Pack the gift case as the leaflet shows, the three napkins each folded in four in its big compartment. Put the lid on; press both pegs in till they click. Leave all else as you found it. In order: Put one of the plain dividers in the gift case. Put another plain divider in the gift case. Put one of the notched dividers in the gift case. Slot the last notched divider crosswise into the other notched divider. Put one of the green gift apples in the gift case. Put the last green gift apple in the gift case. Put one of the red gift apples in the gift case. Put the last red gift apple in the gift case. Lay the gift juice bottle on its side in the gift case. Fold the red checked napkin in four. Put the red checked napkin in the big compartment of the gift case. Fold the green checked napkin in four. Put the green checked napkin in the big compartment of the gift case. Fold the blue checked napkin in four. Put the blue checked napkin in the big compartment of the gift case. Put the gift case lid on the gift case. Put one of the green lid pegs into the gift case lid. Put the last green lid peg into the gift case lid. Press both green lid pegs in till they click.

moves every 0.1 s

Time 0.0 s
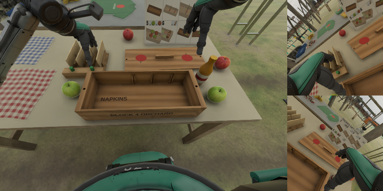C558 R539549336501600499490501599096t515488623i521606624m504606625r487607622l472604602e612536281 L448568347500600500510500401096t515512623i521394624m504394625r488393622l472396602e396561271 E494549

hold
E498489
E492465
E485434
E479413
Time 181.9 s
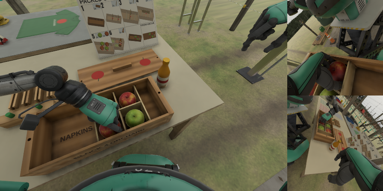C557 R588552328500600499401500513033t515514624i515580625m506544574r490540566l478539560e623522249 L468596282500600500408500538043t515492625i515414626m506455563r490458556l478458551e374536256 E503549

L500505499
L500505499
L500504499
L500504500
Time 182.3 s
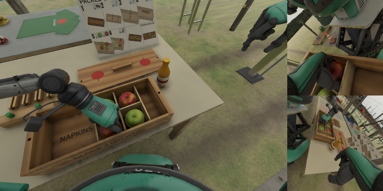C557 R588552328500600499401500513033t515514624i515580625m506544574r490540566l478539560e623522249 L468598282500600500408500538043t515492625i515414626m506455563r490458556l478458551e374537256 E503549

L500503500
L500502500
L500499500
hold
hold
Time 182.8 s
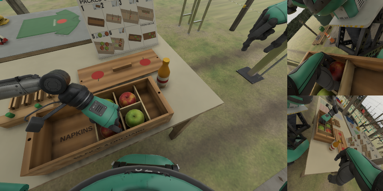C557 R588552328500600499401500513033t515514624i515580625m506544574r490540566l478539560e623522249 L468599282500600500408500538043t515492625i515414626m506455563r490458556l478458551e374537256 E503549

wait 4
Lt502482499i501517499r500499499
Lt501488500i500511500r500499500
Lt500497500i500503500r500500501
Lt499501500i500499500r500501500
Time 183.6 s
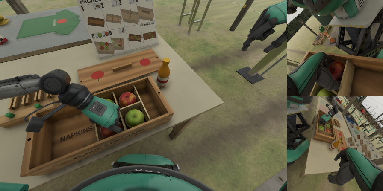C557 R588552328500600499401500513033t515514624i515580625m506544574r490540566l478539560e623522249 L468599282500600500408500538044t516493625i515413626m506455563r490457556l478458551e374537256 E503549

Lt499501500i500499500
Lt500502500i501499500
hold
Li500499500
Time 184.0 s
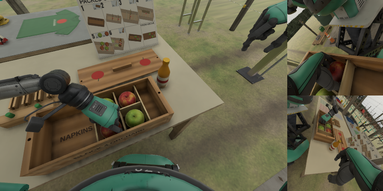C557 R588552328500600499401500513033t515514624i515580625m506544574r490540566l478539560e623522249 L468599282500600500408500538047t515495625i515411626m506455563r490458556l478458550e374537256 E503549

Li500499500
hold
hold
L500499500
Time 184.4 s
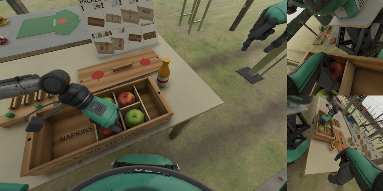C557 R588552328500600499401500513033t515514624i515580625m506544574r490540566l478539560e623522249 L468599282500600500408500538048t516495625i515411626m506455563r490458556l478458550e374537256 E503549

L500497500
L500495500
L500492499t500501500m500501503r500501502l500501502
L500488499m500502507r500501506l501502505
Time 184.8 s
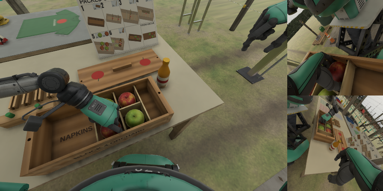C557 R588552328500600499401500513033t515514624i515580625m506544574r490540566l478539560e623522249 L468597282500600500408500538048t516495625i515410626m506455563r490459556l478459551e374536256 E503549

L500483500m500502507r500501505l500501504
L499478501m500500506l501502503
L498474501500499500500m500500505r500500502l501502503
L495473502500497500500r500500502
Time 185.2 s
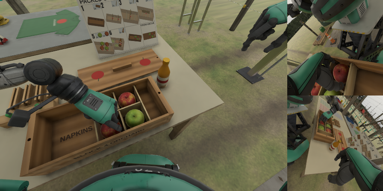C557 R588552328500600499401500513033t515514624i515580625m506544574r490540566l478539560e623522249 L468589282501600501407500538047t516496625i515410626m506457572r490460562l479461556e374534254 E503549

L490474504500494500500r500500502
L482477508499490500500r500500502l500500501
L475481511499487500500r500500502
L470486514500484500500r500500502l500499501
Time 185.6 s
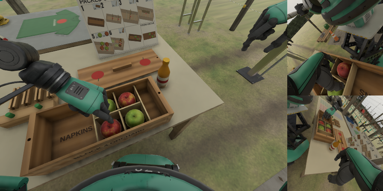C557 R588552328500600499401500513033t515514624i515580625m506544574r490540566l478539560e623522249 L461579285501600500403501526047t516496625i515410626m506457574r490460565l479462558e371531246 E503549

L467488515500483500500
L466489515500482501500m500500501l500499501
L466489515500482501500
L466489515500482501500l500500501
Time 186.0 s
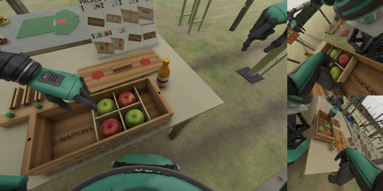C557 R588552328500600499401500513033t515514624i515580625m506544574r490540566l478539560e623522249 L448575291500600501400500502047t516496625i515410626m506457574r490460566l479461559e370527231 E503549

L466489515499482500500e502497475
L466489515499482500500e502500477
L466489515500482501500
L469490513500484501500
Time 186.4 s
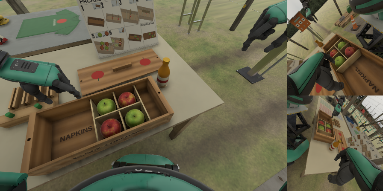C557 R588552328500600499401500513033t515514624i515580625m506544574r490540566l478539560e623522249 L434570297501600500403500477047t516496625i515410626m506457575r490460566l478461560e371526221 E503549

L474491511500486501500
L482494508500490500500
L488496505500494500500
L494498503
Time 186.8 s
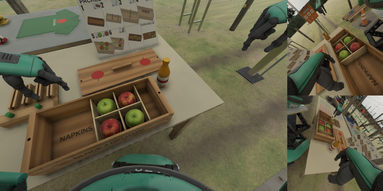C557 R588552328500600499401500513033t515514624i515580625m506544574r490540566l478539560e623522249 L426567300501600500407500463047t516496625i515410626m506457575r490460566l478461560e371525218 E503549

L498499501500499501500
hold
hold
hold
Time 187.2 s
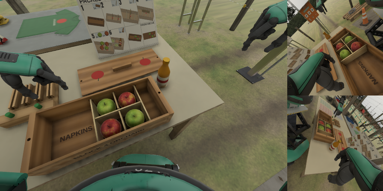C557 R588552328500600499401500513033t515514624i515580625m506544574r490540566l478539560e623522249 L426567301500600500408500462047t516496625i515410626m506457575r490460566l478461560e371525218 E503549

R495500500501499500500
R489501501502497500500
R480502501504495501500
R471503502507493501500
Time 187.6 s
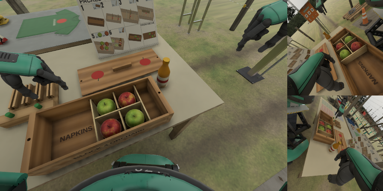C557 R582553328499600503400499508033t515514624i515580625m506544574r490540566l478539560e622522250 L426567301500600500408500462047t516496625i515410626m506457575r490460566l478461560e371525218 E503549

R462504502509490501500
R457505503510488501500
R454506503510488502500e497498508
R453506503511488502500
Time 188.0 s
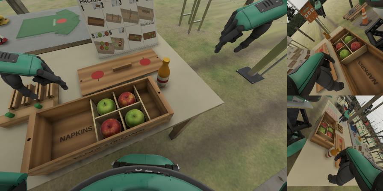C557 R565555330496599516400497492033t515514624i515580625m506544574r490540566l478539560e622523252 L426567301500600500408500462047t516496625i515410626m506457575r490460566l478461560e371525218 E503549

R453506503511488502500
R453507503510488502500
R454506503510488502500
R454506503510488502500e491498517
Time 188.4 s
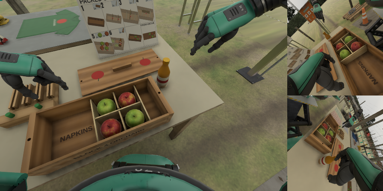C557 R546557332490595529403498475033t515514624i515580625m506544574r490540566l478539560e619523258 L426567301500600500408500462047t516496625i515410626m506457575r490460566l478461560e371525218 E503549

R456506503510489502500
R459507503509490501500
R465510504507493501500
R470510505505495501500
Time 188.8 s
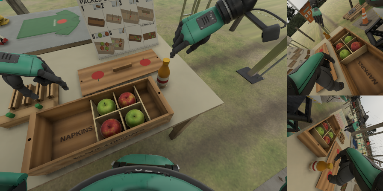C557 R531561334485591538407500464033t515514624i515580625m506544574r490540566l478539560e614523266 L426568301500600500408500462047t516496625i515410626m506457575r490460566l478461560e371525218 E503549

R478510505
R484509504
R490507503
R494504502
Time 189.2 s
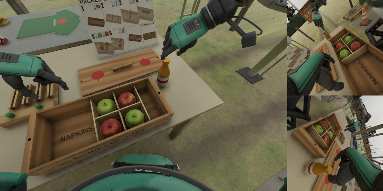C557 R524564336484591539407500462033t515514624i515580625m506544574r490540567l478539560e611524271 L426568301500600500408500462047t516496625i515410626m506457575r490460566l478461560e371525218 E503549

R498502501
hold
hold
hold
R500503501500499500500
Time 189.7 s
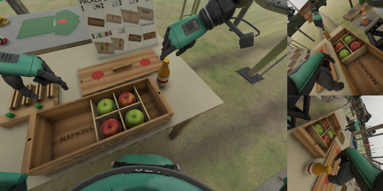C557 R524565336484591539407500462033t515514624i515580625m506544574r490540566l478539560e611524271 L426567301500600500408500462047t516496625i515410626m506457575r490460566l478461560e371525218 E503549

R500507502
R500512503e499502502
R500514503501500500500e499500501
R500515504
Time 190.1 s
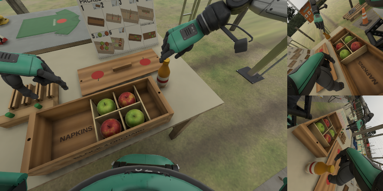C557 R524569337484591539408500462033t515514624i515580625m506544574r490540566l478539560e610525272 L426567301500600500408500462047t516496625i515410626m506457575r490460566l478461560e371525218 E503549

R499513504
R499512504
R498509504
R499508504
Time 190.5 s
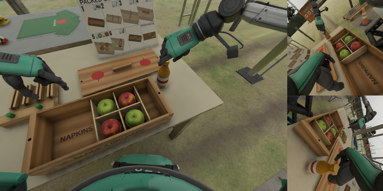C557 R523574339484590539408500462033t515514624i515580625m506544574r490540566l478539560e610527273 L426568301500600500408500462047t516496625i515410626m506457575r490460566l478461560e371525218 E503549

R499508503
R498508503
R498508503
R499507503
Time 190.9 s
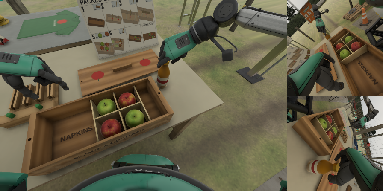C557 R523578340484591539408500462033t515514624i515580625m506544574r490540566l478539560e609528274 L426568301500600500408500462047t516496625i515410626m506457575r490460566l478461560e371525218 E503549

R500505502
R500502501
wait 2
Rt500506500i500494500
Rt500511500i500489500
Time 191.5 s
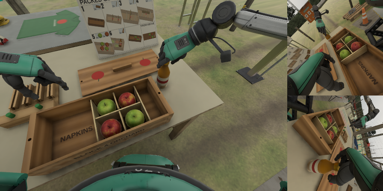C557 R523579341484590539408500462032t515515624i515579626m506544574r490540566l478539560e608529274 L426568301500600500408500462047t516496625i515410626m506457575r490460566l478461560e371525218 E503549

Rt500512500i500488500
Rt500511500i500487500
Rt500509500i500494500
Rt500503500i500499500
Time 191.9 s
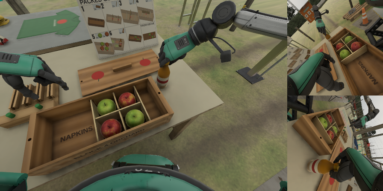C557 R523579341484590539408500462012t515528625i515566626m506544574r490540566l478539560e608529274 L426568301500600500408500462047t516496625i515410626m506457575r490460566l478461560e371525218 E503549

R500500500t500501499i501493498r500500499
Rt500508497i502484496m500500498r500500497l501500498
Rt501517495i503478493m500500497l501500497
Rt502521493i504479492m500500497r500500497
